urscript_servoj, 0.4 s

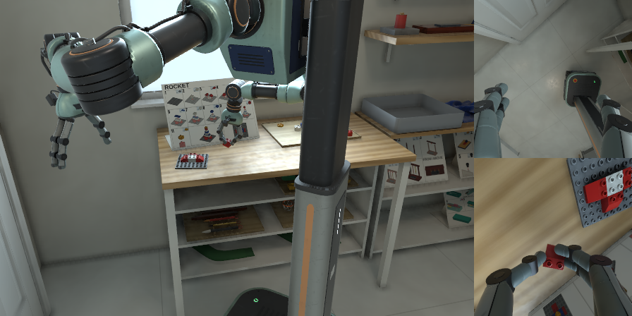R joints -13 20 102 17 -76 -5, 394 -347 73, 20 -4 -98, 97 17 19, 18, tips 0 -19 145, 12 10 144, -12 23 147. L joints -8 79 126 77 -90 125, 368 396 336, 0 0 -100, 0 -100 0, 126, tips 0 75 145, 12 -74 147, -12 -74 147. Torso joints 853. Base. Camera -362 973 717, 43 -79 -43, -88 -47 -1
servoj([-0.2281, 0.3575, 1.7723, 0.2901, -1.3316, -0.0883]) # right
rq_move(218) # right
set_thumb([0.000, -0.019, 0.145]) # right
set_index([0.012, 0.010, 0.144]) # right
set_middle([-0.012, 0.023, 0.147]) # right
servoj([-0.1360, 1.3793, 2.1948, 1.3364, -1.5717, 2.1814]) # left
rq_move(0) # left
set_thumb([0.000, 0.075, 0.145]) # left
set_index([0.012, -0.074, 0.147]) # left
set_middle([-0.012, -0.074, 0.147]) # left
set_torso([0.853])
set_base([0.000, 0.000, 0.0000])

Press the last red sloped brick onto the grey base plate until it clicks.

servoj([-0.0154, 0.1845, 1.6147, 0.2427, -1.5258, -0.4066]) # right
rq_move(249) # right
set_thumb([0.000, -0.012, 0.143]) # right
set_index([0.012, 0.011, 0.144]) # right
set_middle([-0.012, 0.010, 0.143]) # right
servoj([-0.1386, 1.3836, 2.1949, 1.3390, -1.5666, 2.1821]) # left
